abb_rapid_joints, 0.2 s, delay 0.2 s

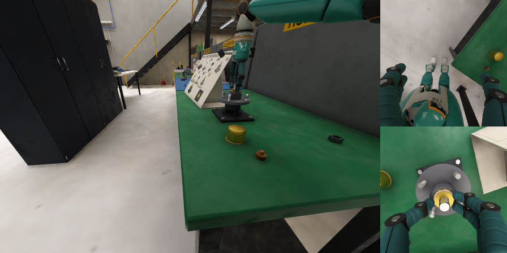R joints 58 80 -38 72 85 -97 48, 475 -538 130, 1 -1 -100, 72 -69 2, 31, tips 0 -25 145, 12 24 147, -12 23 146. L joints 124 31 -72 86 -63 97 -5, 366 -65 320, 0 0 -100, 0 -100 0, 126, tips 0 75 145, 12 -74 147, -12 -74 147. Torso joints 481. Camera 179 -58 216, 69 -56 -45, -63 -78 0
T_ROB_R: MoveAbsJ [57.7,80.3,-37.8,72.0,85.2,-96.9,47.9], vmax, fine, tool0;
T_ROB_R: g_MoveTo 31.3;
T_ROB_R: Set_thumb [0.0,-25.0,145.3];
T_ROB_R: Set_index [11.5,23.7,146.5];
T_ROB_R: Set_middle [-11.5,23.1,146.5];
T_ROB_L: MoveAbsJ [124.3,31.0,-72.3,86.3,-62.6,96.6,-4.9], vmax, fine, tool0;
T_ROB_L: g_MoveTo 126.1;
T_ROB_L: Set_thumb [0.0,75.1,145.4];
T_ROB_L: Set_index [11.5,-74.1,146.5];
T_ROB_L: Set_middle [-11.5,-74.1,146.5];
Set_torso [480.9];

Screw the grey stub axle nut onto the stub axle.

T_ROB_R: g_MoveTo 52.0;
T_ROB_R: Set_thumb [0.0,-34.7,145.4];
T_ROB_R: Set_index [11.5,34.4,146.5];
T_ROB_R: Set_middle [-11.5,33.8,146.5];
